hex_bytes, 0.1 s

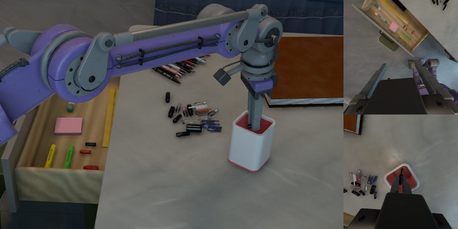R 219 710 1005, 10 99 9, 29 6 -95, 9. L -350 446 1149, 0 100 0, 70 0 -72, 80. Camera 979, 3 57 82, 100 -5 0

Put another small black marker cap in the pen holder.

7F3807895800800800EC1800800800800800800000
